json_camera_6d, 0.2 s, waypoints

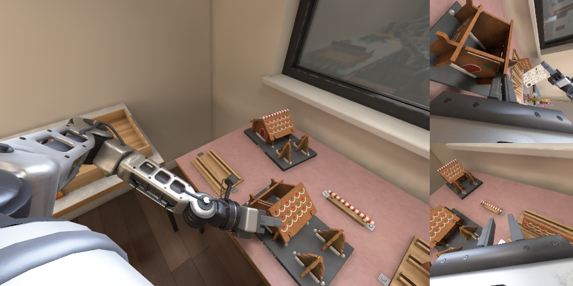R 465 214 332, 17 -12 98, 98 14 -15, 28. L 155 204 462, 91 27 32, 38 -22 -90, 5. Base. Camera 566, 0 -74 -68
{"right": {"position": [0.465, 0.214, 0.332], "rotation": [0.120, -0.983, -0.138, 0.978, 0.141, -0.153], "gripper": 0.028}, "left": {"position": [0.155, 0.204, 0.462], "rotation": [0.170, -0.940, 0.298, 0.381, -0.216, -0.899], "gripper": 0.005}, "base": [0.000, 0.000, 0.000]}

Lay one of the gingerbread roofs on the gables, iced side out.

{"right": {"position": [0.465, 0.214, 0.332], "rotation": [0.120, -0.983, -0.138, 0.978, 0.141, -0.153], "gripper": 0.028}, "left": {"position": [0.155, 0.203, 0.463], "rotation": [0.168, -0.940, 0.296, 0.380, -0.215, -0.900], "gripper": 0.000}, "base": [0.000, 0.000, 0.000]}
